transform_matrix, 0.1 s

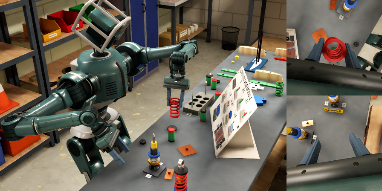R 398 -348 207, 55 21 -81, 35 -94 0, 68. L 420 26 256, 8 -33 -94, -97 -25 1, 47. Base. Camera 1084 -1223 1067, -49 73 -48, 84 54 -3
right matrix: 0.758 0.354 0.548 0.398 0.286 -0.935 0.209 -0.348 0.586 -0.002 -0.810 0.207; gripper: 0.068
left matrix: 0.234 -0.969 0.078 0.420 -0.910 -0.246 -0.334 0.026 0.342 0.007 -0.939 0.256; gripper: 0.047
base: 0.000 0.000 0.000

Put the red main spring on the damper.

right matrix: 0.758 0.357 0.545 0.398 0.287 -0.934 0.213 -0.348 0.585 -0.005 -0.811 0.207
left matrix: 0.233 -0.969 0.081 0.415 -0.909 -0.246 -0.338 -0.025 0.347 0.005 -0.938 0.272; gripper: 0.042
